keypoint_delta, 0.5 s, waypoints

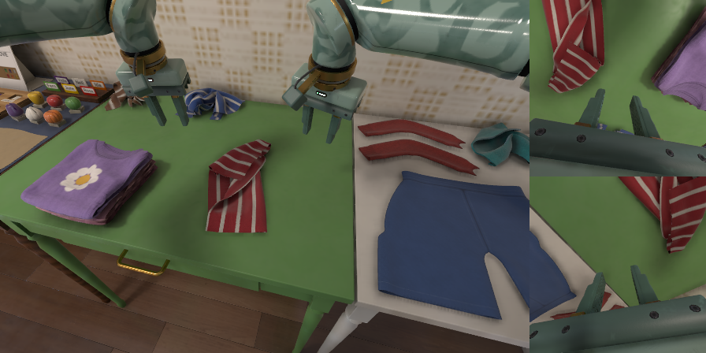R 107 282 406, 5 98 20, -85 -7 53, 40. L -196 284 457, 4 99 14, -100 3 5, 39. Base. Head 12 45. Camera 1254, 0 71 71, 100 0 0

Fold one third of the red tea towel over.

R500500500 L500500500 B503562498 E500500
